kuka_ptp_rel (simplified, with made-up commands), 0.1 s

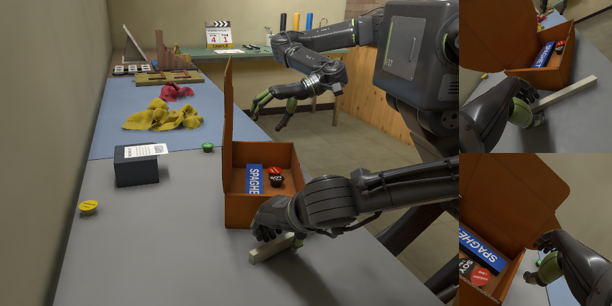R joints 77 22 -104 130 6 -103 103, 434 -18 142, 47 2 -88, 88 5 47, 59, tips 15 10 124, 21 83 126, 4 84 125, -13 84 121, -28 85 109. L joints 44 68 -60 78 126 -59 -66, 448 348 26, -10 -24 -97, -55 82 -14, 32, tips 15 -24 124, 21 -71 125, 4 -70 125, -13 -70 122, -28 -73 109. Torso joints 439. Base. Camera 583 891 454, -4 -91 -41, -100 5 0

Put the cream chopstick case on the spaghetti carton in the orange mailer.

L: PTP_REL {A1 0.14, A2 -0.05, A3 -0.16, A4 0.08, A5 -0.44, A6 0.11, A7 0.30}
L: GRIP(24.9)
L: SET_index({index_x 0.0, index_y 0.9, index_z 0.0})
L: SET_middle({middle_x 0.0, middle_y 1.2, middle_z 0.0})
L: SET_ring({ring_x 0.0, ring_y 1.2, ring_z 0.0})
L: SET_little({little_x 0.0, little_y 1.1, little_z 0.0})
